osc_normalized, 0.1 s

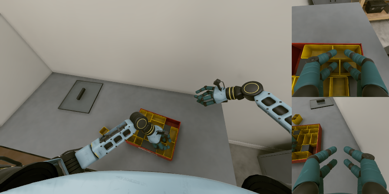R 501 -272 182, 31 68 -67, 91 -42 0, 15, tips 19 -16 131, 19 16 131, -19 16 131, -19 -16 131. L 272 -95 64, -23 -63 -74, -95 32 2, 16, tips 19 16 131, 19 -16 131, -19 -15 131, -19 15 131. Base. Head 3 56. Camera 124 2 707, 56 3 -83, 5 -100 0

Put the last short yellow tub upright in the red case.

[0.000, 0.000, 0.000, 0.000, 0.000, 0.000, 0.73, 0.000, 0.000, 0.000, 0.000, 0.000, 0.000, 0.000, 0.000, 0.000, 0.000, 0.000, 0.000, 0.010, 0.063, 0.073, -0.013, -0.001, 0.083, 0.69, 0.000, 0.000, 0.000, 0.000, 0.000, 0.000, 0.000, 0.000, 0.000, 0.000, 0.000, 0.000, 0.000, 0.000, 0.000, 0.000, 0.000]
